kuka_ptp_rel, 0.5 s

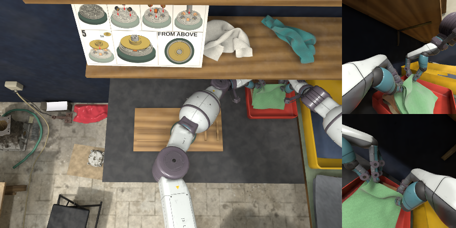R joints 119 21 -119 64 70 -32 52, 997 -78 84, 10 2 -100, 98 19 10, 0, tips 23 51 152, 30 70 154, 6 69 154. L joints 102 26 -100 50 7 30 111, 983 31 95, 7 -74 -67, -82 35 -46, 0, tips 18 -47 154, 27 -63 155, 6 -65 155. Torso joints 452. Base. Camera 458 383 1209, 25 5 -97, 19 -98 0

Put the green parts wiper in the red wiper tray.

R: PTP_REL {A1 -2.58, A2 -3.41, A3 1.05, A4 -8.08, A5 5.86, A6 1.09, A7 -7.36}
L: PTP_REL {A1 0.22, A2 -5.10, A3 -2.80, A4 -10.77, A5 0.08, A6 5.01, A7 5.52}
